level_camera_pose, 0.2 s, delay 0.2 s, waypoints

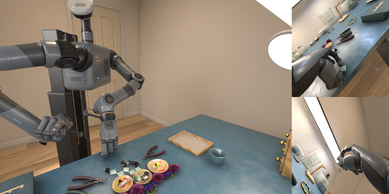R -281 232 359, 12 33 -94, 39 -88 -26, 0, tips 36 77 95, 29 110 120, 6 40 65, -13 38 60. L -158 368 516, 0 100 -1, -36 1 93, 5, tips 17 -31 107, 25 -59 109, 6 -45 64, -14 -43 56. Camera 1129, 0 24 97, 100 0 0
R430558340512533406539412474000t500500500i500500500m500500500r500500500 L461592379500600499464501593005t500500500i500500500m500500500r500500500

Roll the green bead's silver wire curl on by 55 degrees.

Ri500499500 L461593379499600500464500593005t500501500i500499500
